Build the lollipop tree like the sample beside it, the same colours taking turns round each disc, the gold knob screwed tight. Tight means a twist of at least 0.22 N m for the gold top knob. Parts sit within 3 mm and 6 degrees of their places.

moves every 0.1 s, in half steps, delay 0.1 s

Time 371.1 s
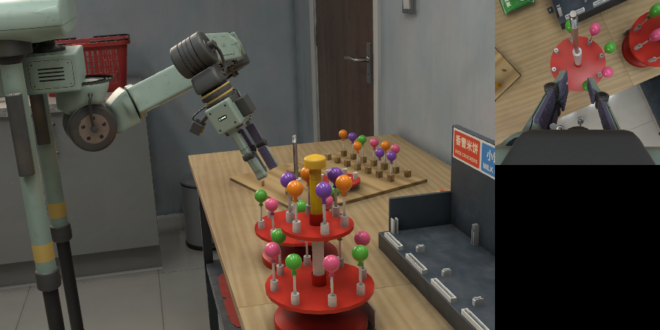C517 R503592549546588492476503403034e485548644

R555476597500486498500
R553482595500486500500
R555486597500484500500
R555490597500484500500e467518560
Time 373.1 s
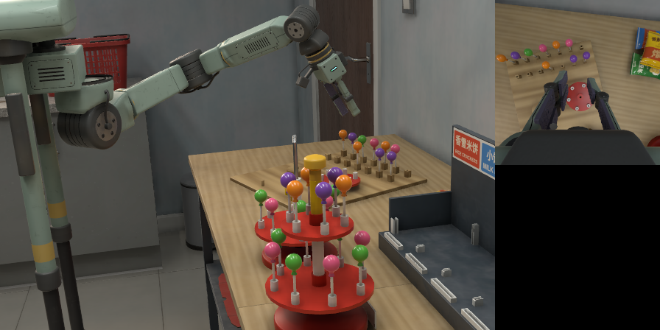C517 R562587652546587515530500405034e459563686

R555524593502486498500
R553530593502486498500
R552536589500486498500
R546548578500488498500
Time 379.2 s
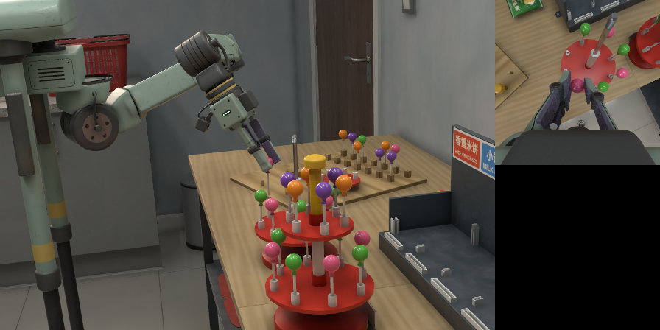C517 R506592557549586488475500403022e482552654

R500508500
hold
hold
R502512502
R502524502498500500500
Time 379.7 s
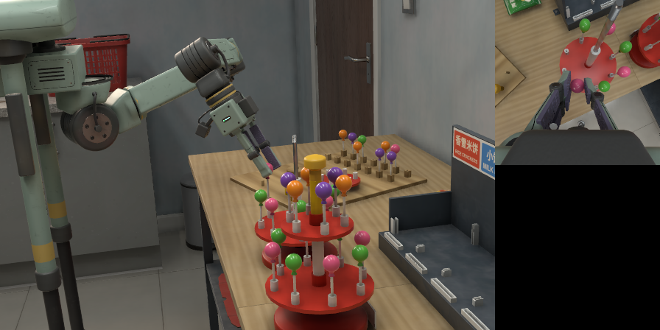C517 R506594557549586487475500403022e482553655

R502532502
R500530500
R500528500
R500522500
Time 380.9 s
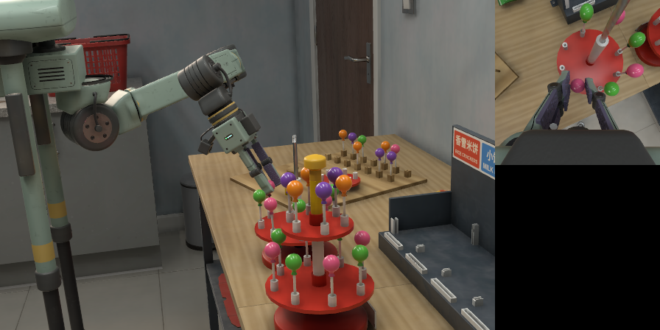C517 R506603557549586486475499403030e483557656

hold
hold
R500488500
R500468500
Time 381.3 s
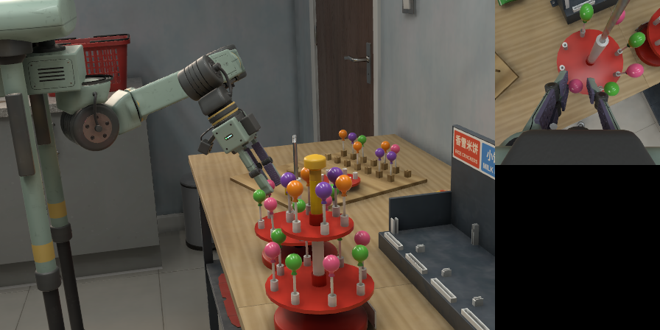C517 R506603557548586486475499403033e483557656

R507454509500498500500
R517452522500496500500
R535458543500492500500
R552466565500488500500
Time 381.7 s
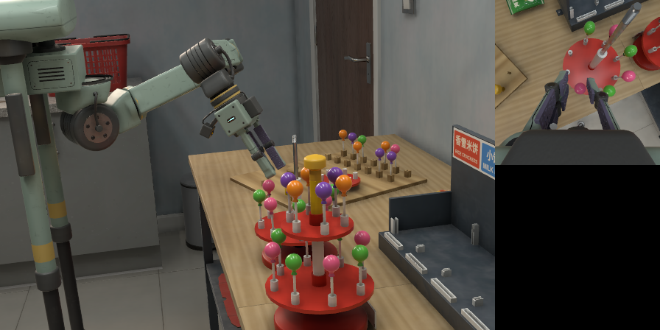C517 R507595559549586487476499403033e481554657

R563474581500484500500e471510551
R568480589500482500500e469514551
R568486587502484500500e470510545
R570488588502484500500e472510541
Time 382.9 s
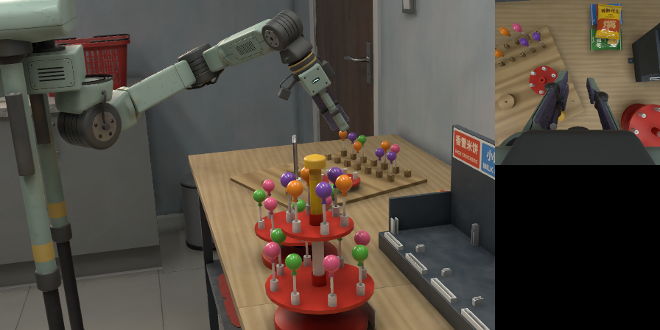C517 R551587615549587505512499401033e466558679

R568504587502484498500
R571506590502484500500
R568508587502484500500
R568512585502482498500
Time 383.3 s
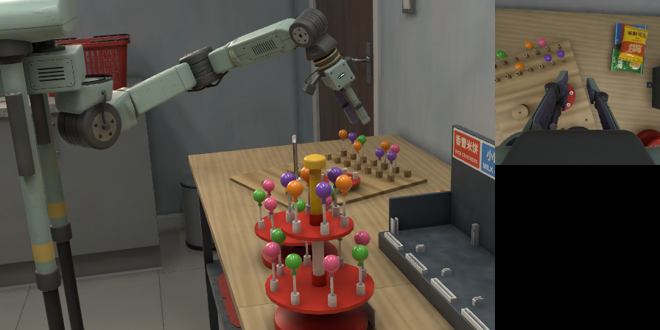C517 R565588633548587511524500403033e467560679

R568514585502482498500
R570518586500482498500
R567524583500484500500
R565532579502484498500
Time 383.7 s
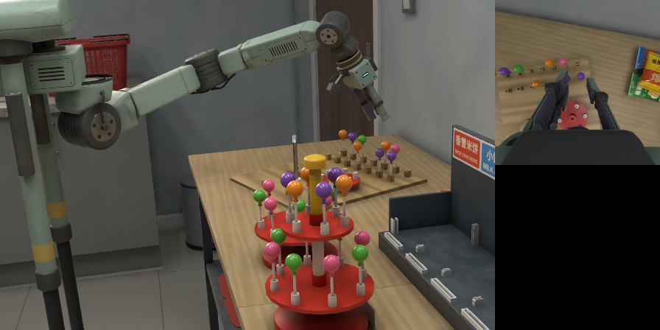C517 R580591652546587517536500407033e470561676

R557546570502486498500
R544558552502490498500
R527560530
R512554510e508534501
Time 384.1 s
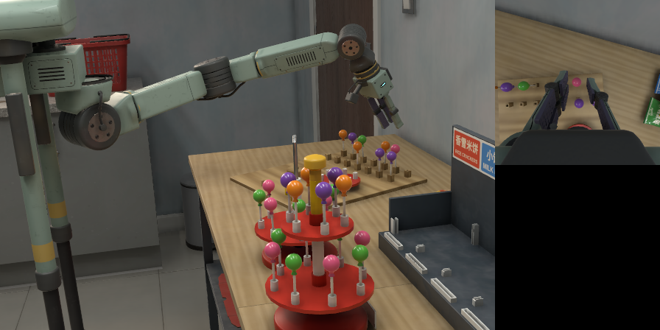C517 R590601666544587522544500410033e476565670

R504536501
R502516498500498500500
R500502498
R500500498500500500500
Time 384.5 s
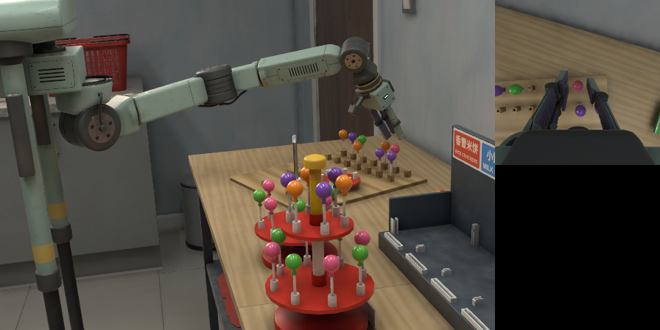C517 R591607666544587522545500411033e477570670

R500500500
R500506500
R502520498
R502532498500500498500
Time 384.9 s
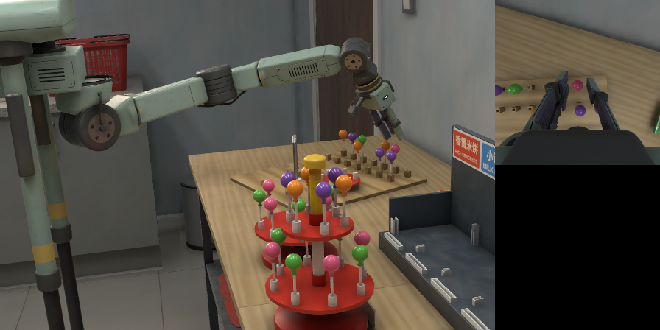C517 R591608666544587522545500411033e477570670

R502538498
R500536498
R500534498
R500524500
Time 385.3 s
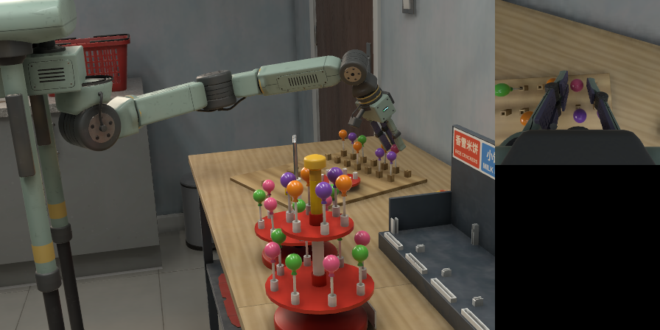C517 R591616666545586522545500411033e476574671

R500512500
hold
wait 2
R500500500500500500486
hold
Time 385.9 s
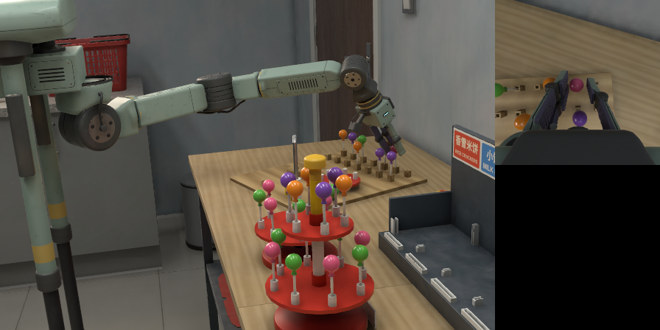C517 R591618666545586522545500410033e476576672

hold
hold
hold
hold
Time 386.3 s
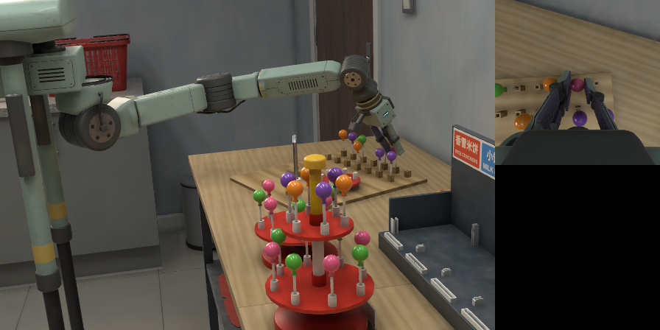C517 R591618666545586522545500410023e476576672

R500488500500500500495
R500468500
R497444496
R495428491500502500500
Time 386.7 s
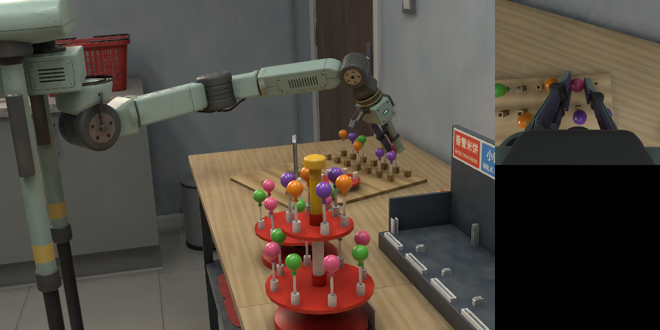C517 R592615666545586522545500411022e476574671

R486418476500506500500
R475418453500510502500
R461426431500512502500
R455442420500514500500e486476512
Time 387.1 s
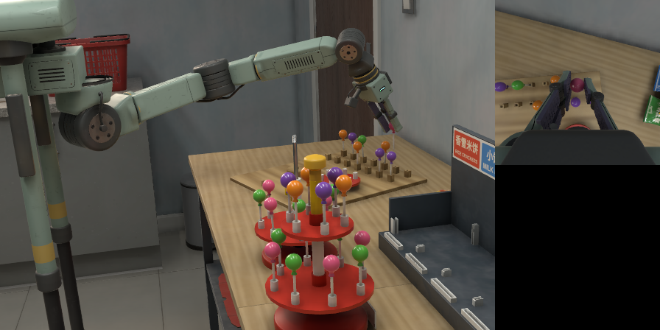C517 R588599660546586520541500409022e475566671

R450454413500518500500e484484515
R447462407498518502500e489484508
R447470405498518502500e492486503
R446476401500520502500
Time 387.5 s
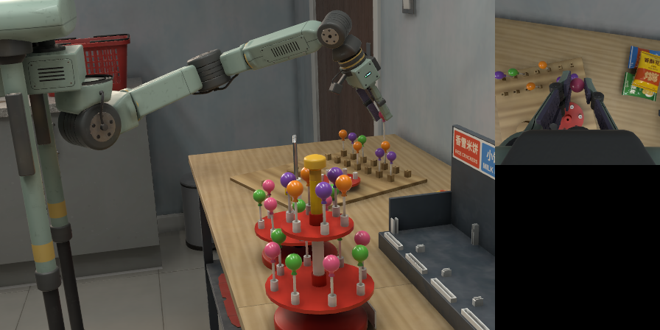C517 R578589643548586515530500405022e472561674

R444480401500520500500
R445484403498518500500
R445490403498518502500
R446492399498520502500
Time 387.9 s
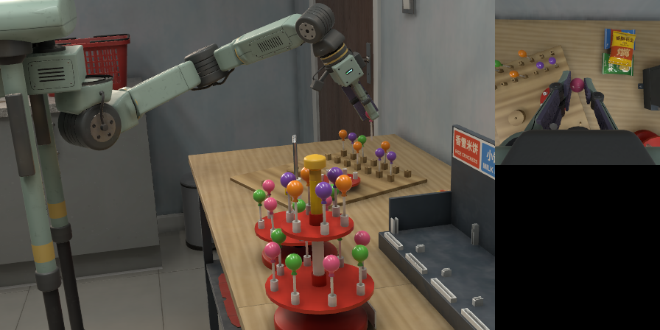C517 R567584622550586509517500401022e471558674

R446494401500520500500
R444496401500518500500e517498479
R444498399500520502500
R444502399498520502500
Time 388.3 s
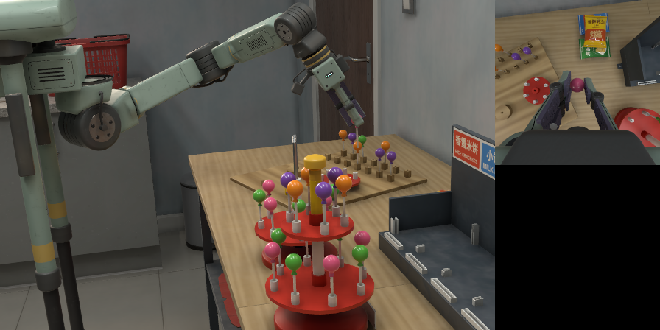C517 R555582601551586502503500400022e473556670

R446506401498520500500
R444508401498520500500
R444512401500518502500
R444516401500518502500
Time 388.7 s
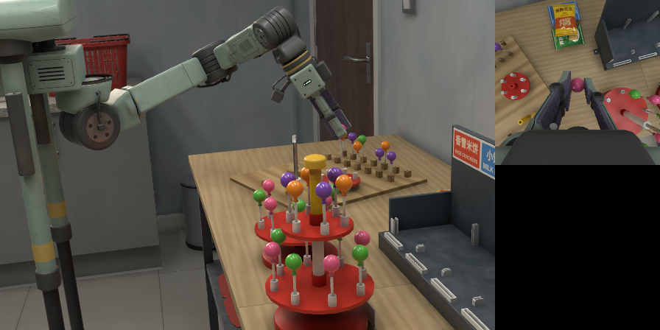C517 R545583583550586495491500400022e478555663

R450524409500518500500
R459532427500514500500e523516466
R470540448498510500500e518522475
R488542476498506500500
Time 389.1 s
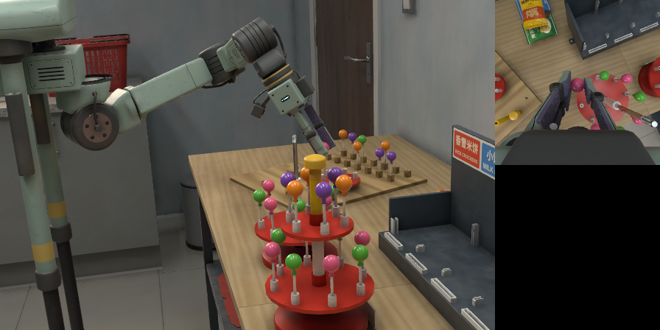C517 R534587563549587489478500402022e483555654

R497532494
R500514500
hold
hold
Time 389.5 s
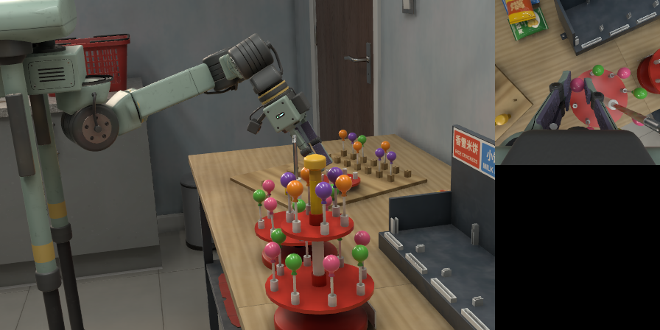C517 R531594558549586487475500403022e484558654

hold
R500510502501498504500
R500522502499498506500
R500530502497500507500
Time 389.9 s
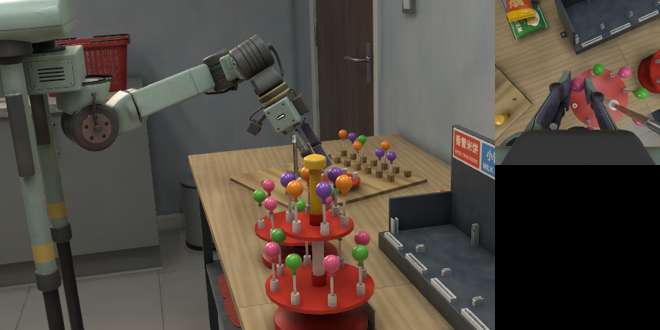C517 R531596559547587487475499403022e484559653

R500530502499500504500
R500528500
R500526498
R500516500
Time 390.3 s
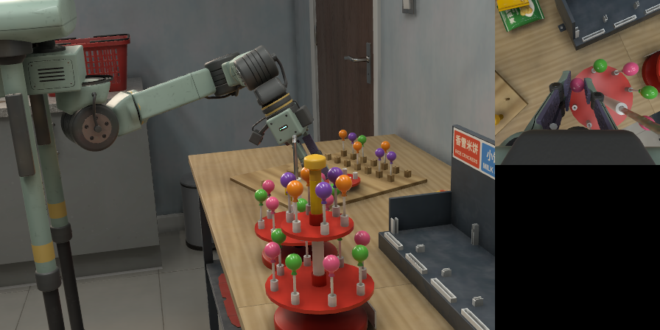C517 R531602559545588487475498403022e485562654

hold
R500500502
hold
R500500500500500500510
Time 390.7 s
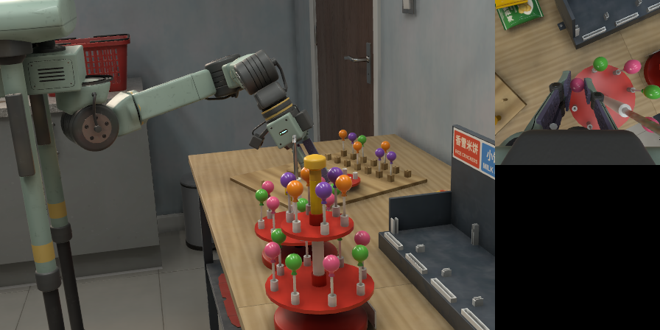C517 R531603559545588487475498403022e485563654

R500500500
hold
hold
R500496500
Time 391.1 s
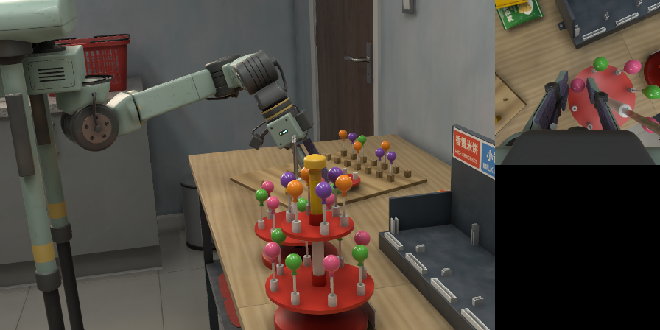C517 R531603559545588487475498403032e485563654

R500478500
R503454504
R508438523500496500500
R515434548500492500500e482478525
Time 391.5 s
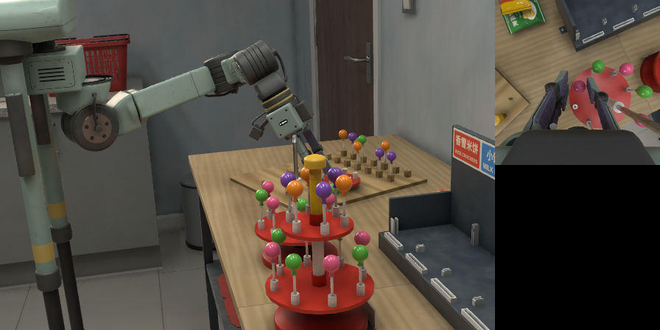C517 R531597559545588487476498403032e484560654

R524442577500486500500e474486542
R531458594500484500500
R534472606500482500500
R535480608500482498500
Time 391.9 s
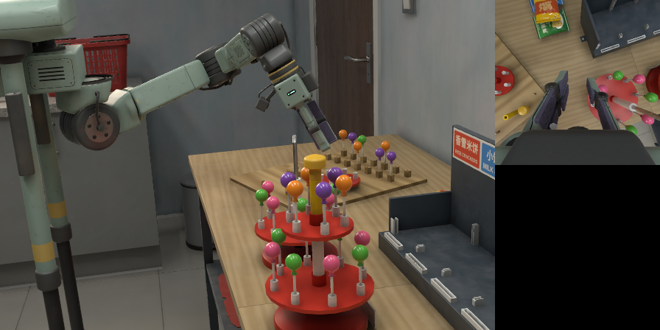C517 R536587573546588490484498401032e479557662

R535486610502482498500
R535490612502482500500
R533492610502482500500e466510542
R533496610502480500500
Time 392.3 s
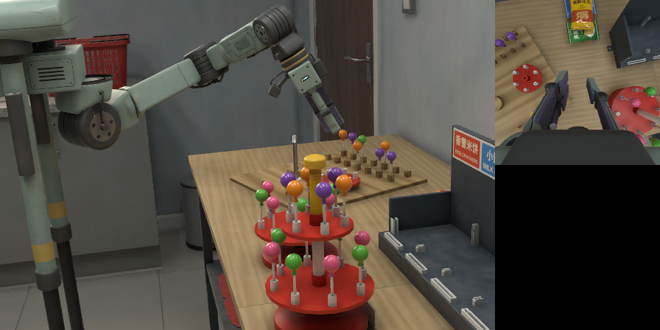C517 R543583597547588497497498400032e471557673

R535498612502480498500
R535500608500482498500
R533502610500482500500
R533504608502482500500
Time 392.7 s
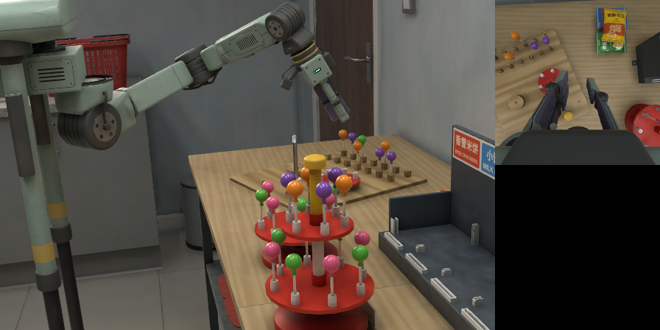C517 R550583620548588503510498401032e464559681

R535506608502480498500
R535508610502480498500e483514519
R535510610502482500500
R535514610502482500500
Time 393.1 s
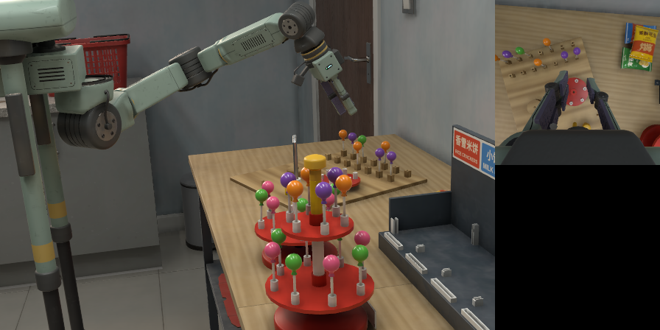C517 R558584646547588511525499403032e459561686

R533516610502482498500
R533518608502482498500
R532522606502482498500
R532528604502482498500
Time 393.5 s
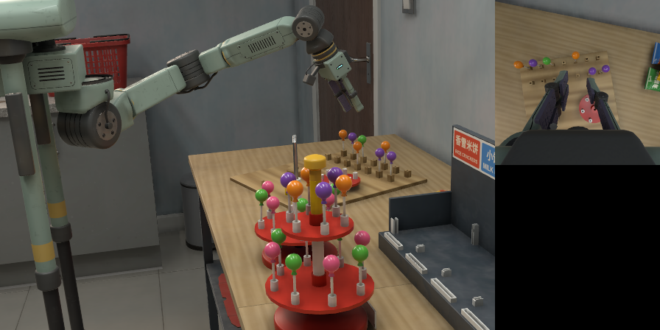C517 R566588669546587518537499407032e457563688

R532534602502482498500
R531542596502484500500
R526556577502486500500e512534496
R518566554502490498500
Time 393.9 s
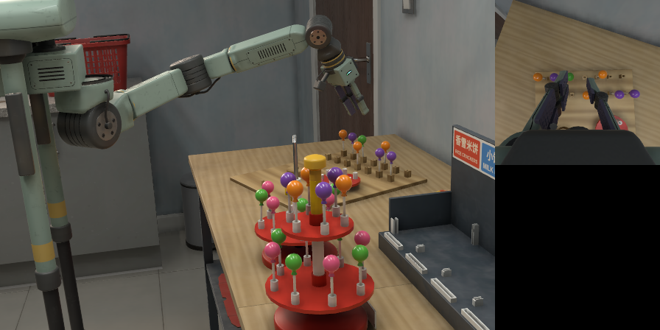C517 R572596690543587523548500413032e459566687

R510562527
R505544507
R502524500
hold
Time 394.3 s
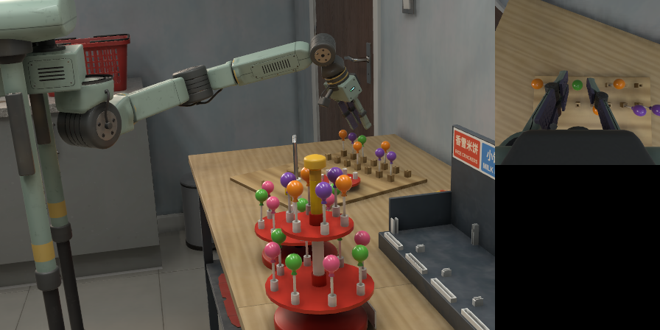C517 R574607696543587525551500414032e459572688

hold
hold
hold
R500512498
R502526498500498502500
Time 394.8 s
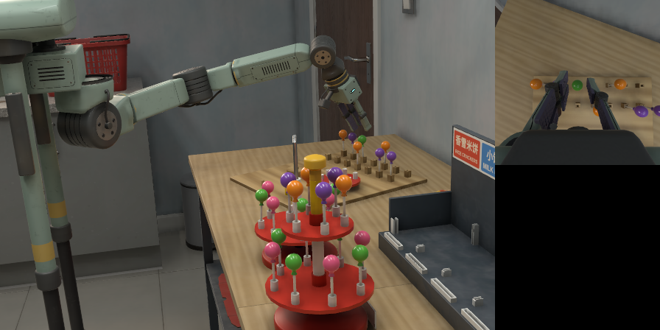C517 R574608696543586525551500414032e459573688

R502538500
R502538500
R500534500
R500528500
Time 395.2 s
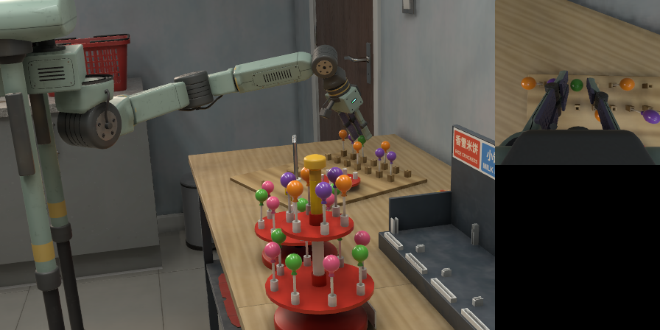C517 R574615695542587526552500415032e460576688

R500518500
hold
hold
hold
R500498500500500500486
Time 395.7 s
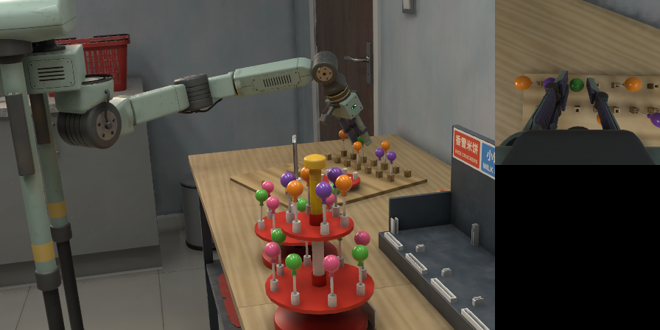C517 R574618695542587526552500415032e459578688

hold
hold
hold
hold
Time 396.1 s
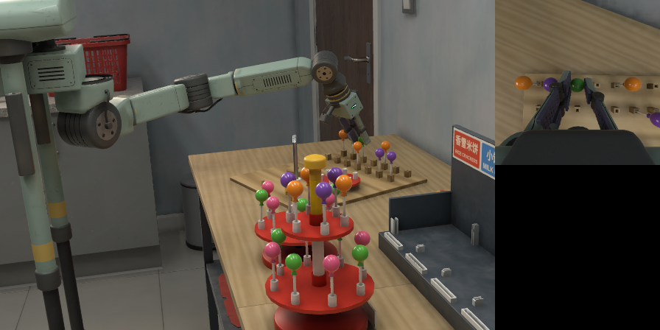C517 R574618695542587526552500415023e459578688

hold
R500490500500500500495
R500470500
R497448496500502500500
R495432491
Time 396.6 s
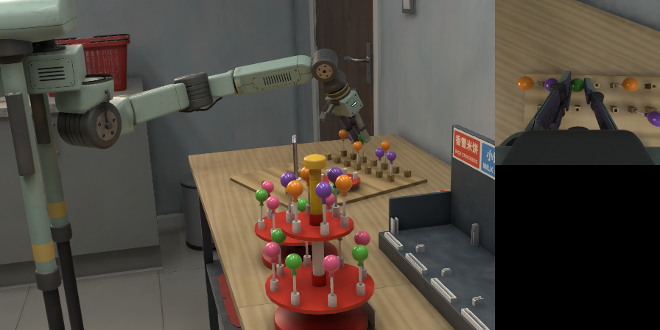C517 R574615695542587526552500415022e459576688

R490422473500504500500
R480424450500508500500
R471430428500512500500e485476506
R463442415500516502500e485480506
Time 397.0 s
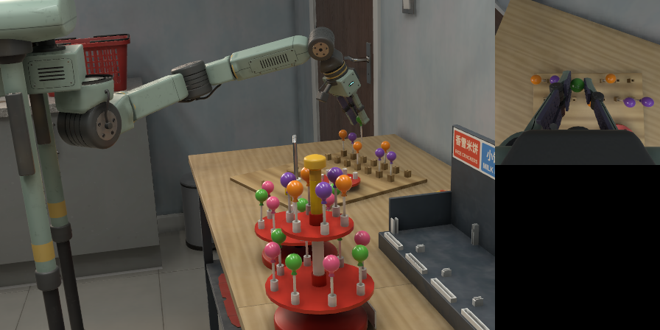C517 R572600690544587524549500413022e458568688

R461454407500518502500
R459464403498516502500
R459470401498516500500
R458476399498518500500
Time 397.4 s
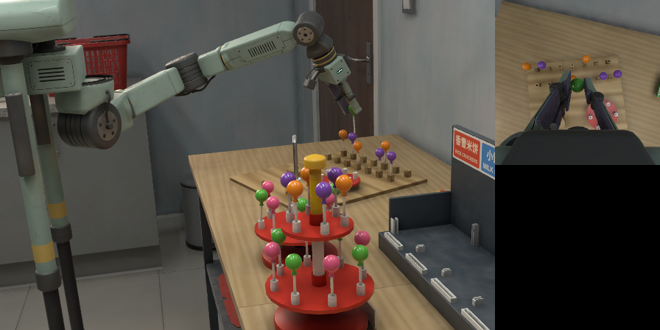C517 R564590671546587520539501408022e455564689

R458482399498518502500
R456484396500518502500
R458486395500518500500e509494493
R458488397498518500500e515498490
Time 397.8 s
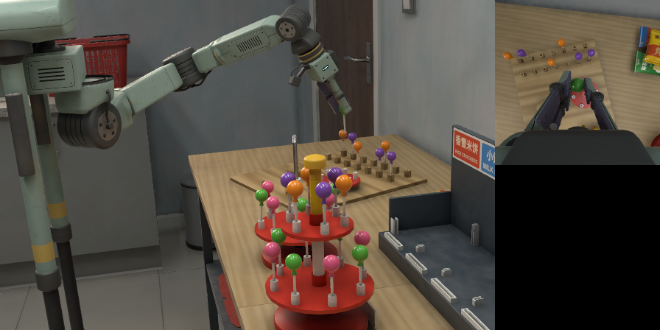C517 R555585650548587514527501404022e454561689

R458492397498520502500
R458494397498518502500
R458494395500518500500
R456496397500518500500
